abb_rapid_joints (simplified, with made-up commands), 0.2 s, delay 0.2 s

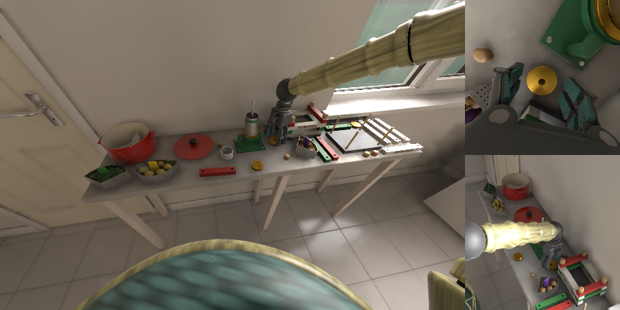R joints 131 17 37 99 -47 -55 100, 757 -61 39, -1 1 -100, 78 62 0, 76. Torso joints 490. Camera 130 17 520, 69 15 -71, 21 -98 0
MoveAbsJ [131.1,16.8,37.0,98.6,-46.9,-54.7,99.7], v10, fine, tool0;
g_MoveTo 76.3;
Set_torso [489.5];

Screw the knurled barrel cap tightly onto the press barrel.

MoveAbsJ [130.2,16.6,36.6,98.9,-47.6,-53.5,100.3], v20, fine, tool0;
